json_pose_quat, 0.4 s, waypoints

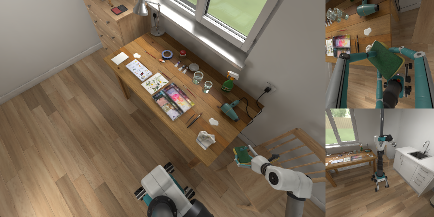R 479 -101 1040, 29 42 -86, -49 -71 -51, 42, tips 0 -16 199, 30 17 199, -28 15 199. Base. Camera 19 47 1966, 28 35 -89, 77 -64 0
{"arm": {"position": [0.479, -0.101, 1.040], "rotation": [0.254, -0.920, 0.287, -0.079], "gripper": 0.042, "thumb": [0.000, -0.016, 0.199], "index": [0.030, 0.017, 0.199], "middle": [-0.028, 0.015, 0.199]}, "base": [0.000, 0.000, 0.000]}

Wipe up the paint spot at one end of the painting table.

{"arm": {"position": [0.479, -0.103, 1.040], "rotation": [0.255, -0.920, 0.287, -0.079], "gripper": 0.027, "thumb": [0.000, -0.013, 0.198], "index": [0.022, 0.013, 0.198], "middle": [-0.021, 0.012, 0.197]}, "base": [0.003, 0.015, 0.036]}
